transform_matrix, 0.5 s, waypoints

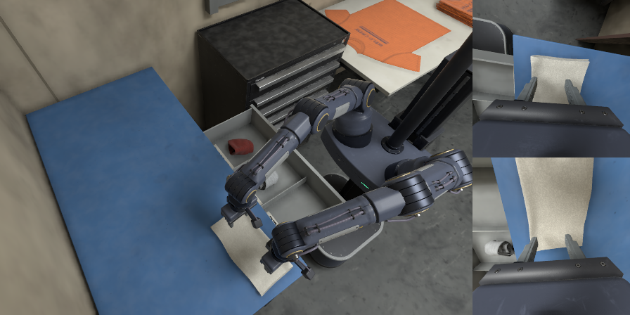R 680 -89 926, 0 0 -100, 100 8 0, 56. L 665 94 926, 0 0 -100, 100 8 0, 56. Base. Camera 905 190 1836, -33 -45 -83, -83 56 2
right matrix: -0.083 0.997 0.002 0.680 0.997 0.083 -0.001 -0.089 -0.001 0.002 -1.000 0.926; gripper: 0.056
left matrix: -0.083 0.997 0.004 0.665 0.997 0.083 0.003 0.094 0.003 0.004 -1.000 0.926; gripper: 0.056
base: 0.000 0.000 0.000

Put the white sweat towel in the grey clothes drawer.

right matrix: -0.074 0.997 0.001 0.675 0.997 0.074 -0.001 -0.090 -0.001 0.001 -1.000 0.879
left matrix: -0.074 0.997 0.001 0.661 0.997 0.074 0.003 0.093 0.003 0.002 -1.000 0.879
